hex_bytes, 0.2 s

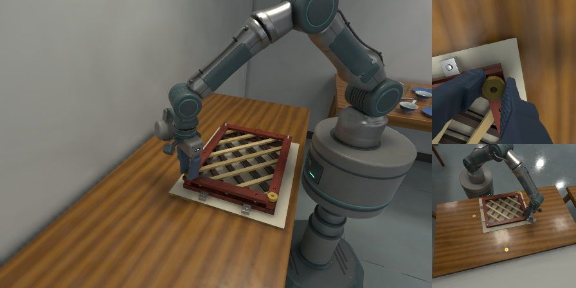R -89 502 592, -5 100 6, -63 -8 77, 26. Base. Camera 576, 1 56 83, 100 -2 0

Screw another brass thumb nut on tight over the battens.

7F47FE7FF801807844CF9800800800
